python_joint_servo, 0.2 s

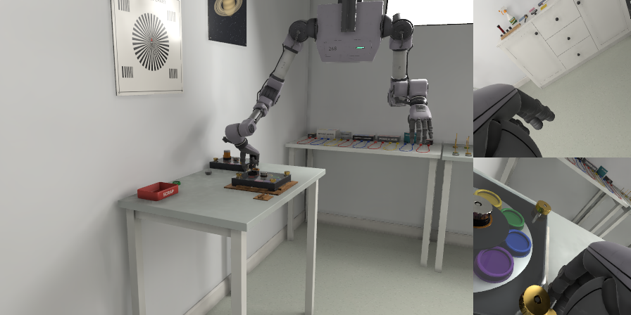R joints -11 27 76 43 -101 -158, 167 -445 16, 0 0 -100, -86 50 0, 18, tips 15 29 124, 22 62 125, 5 62 125, -11 40 65, -27 38 58. L joints -30 4 133 2 -66 3, 310 280 215, 0 0 -100, -100 0 0, 96, tips 15 12 123, 26 -105 124, 5 -107 125, -16 -106 122, -40 -102 103. Torso joints 677. Base. Camera 1988 88 434, -93 -30 -19, -31 95 0
right.servo_j([-0.198, 0.467, 1.332, 0.747, -1.762, -2.757])
right.gripper.move(0.018)
right.move_thumb(0.015, 0.029, 0.124)
right.move_index(0.022, 0.062, 0.125)
right.move_middle(0.005, 0.062, 0.125)
right.move_ring(-0.011, 0.040, 0.065)
right.move_little(-0.027, 0.038, 0.058)
left.servo_j([-0.520, 0.062, 2.324, 0.027, -1.157, 0.046])
left.gripper.move(0.096)
left.move_thumb(0.015, 0.012, 0.123)
left.move_index(0.026, -0.105, 0.124)
left.move_middle(0.005, -0.107, 0.125)
left.move_ring(-0.016, -0.106, 0.122)
left.move_little(-0.040, -0.102, 0.103)
torso.move(0.677)
base.move(0.000, 0.000, 0.000)

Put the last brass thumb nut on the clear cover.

right.servo_j([-0.220, 0.485, 1.384, 0.773, -1.782, -2.730])
right.gripper.move(0.003)
right.move_thumb(0.016, 0.040, 0.122)
right.move_index(0.022, 0.057, 0.124)
right.move_middle(0.005, 0.057, 0.124)
right.move_ring(-0.011, 0.040, 0.062)
right.move_little(-0.027, 0.038, 0.057)
left.servo_j([-0.520, 0.061, 2.324, 0.027, -1.157, 0.045])
